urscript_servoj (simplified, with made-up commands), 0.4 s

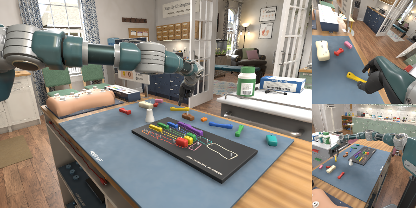R joints 60 76 -72 44 128 -53 -38, 513 -634 59, 3 25 -97, 99 -12 0, 17, tips 15 24 125, 15 69 126, 6 43 74, -10 40 66, -22 39 60. Torso joints 723. Base. Camera -478 -523 362, 95 2 -30, 1 -100 -4
servoj([1.0479, 1.3220, -1.2607, 0.7595, 2.2375, -0.9175, -0.6582])
rq_move(210)
set_thumb([0.015, 0.024, 0.125])
set_index([0.015, 0.069, 0.126])
set_middle([0.006, 0.043, 0.074])
set_ring([-0.010, 0.040, 0.066])
set_little([-0.022, 0.039, 0.060])
set_torso([0.723])
set_base([0.000, 0.000, 0.0000])

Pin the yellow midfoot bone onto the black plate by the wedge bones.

servoj([0.9877, 1.2809, -1.2379, 0.6982, 2.2882, -0.8998, -0.7240])
rq_move(237)
set_thumb([0.015, 0.032, 0.125])
set_index([0.015, 0.062, 0.126])
set_middle([0.006, 0.044, 0.073])
set_little([-0.021, 0.039, 0.060])
set_base([0.000, 0.000, 0.0004])
